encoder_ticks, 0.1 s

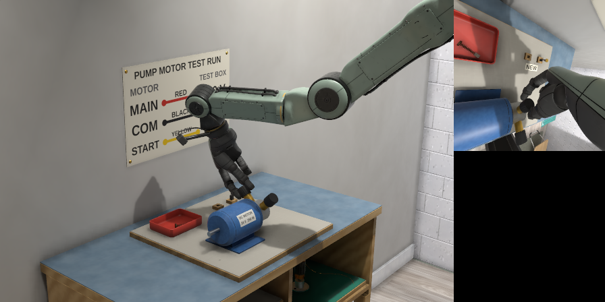R joints -3 41 48 -18 -109 46, 616 -10 120, -68 18 -71, 36 -76 -54, 0, tips 1 43 149, 37 71 149, 8 54 83, -13 49 75. Torso joints 789. Base. Camera -63 1484 751, 42 -86 -30, -90 -44 0
2017,2516,2591,1839,810,2567,0,1,43,149,37,71,149,8,54,83,-13,49,75,789,0,0,2048

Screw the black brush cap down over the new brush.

2017,2517,2589,1839,810,2567,0,16,52,148,31,59,145,8,54,83,-13,49,74,789,0,0,2048
